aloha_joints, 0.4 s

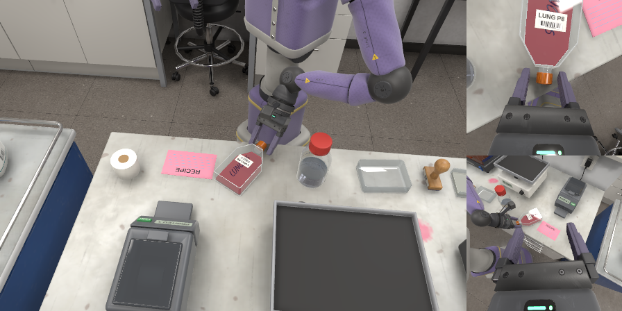R joints 30 56 -19 138 -88 59 -25, 289 -53 343, 28 85 -45, 96 -21 20, 68. L joints 3 48 -73 119 -27 -76 -81, 214 152 23, 63 14 -77, 23 -97 0, 44. Torso joints 543. Camera 640 556 733, -39 -47 -79, -77 64 0
[0.049, 0.831, -1.277, 2.082, -0.474, -1.324, -1.416, 0.64, 0.530, 0.972, -0.329, 2.404, -1.531, 1.031, -0.444, 1.00, 0.543]

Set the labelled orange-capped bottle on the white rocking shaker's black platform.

[0.049, 0.831, -1.277, 2.083, -0.474, -1.325, -1.416, 0.21, 0.530, 0.971, -0.329, 2.404, -1.531, 1.031, -0.444, 1.00, 0.543]
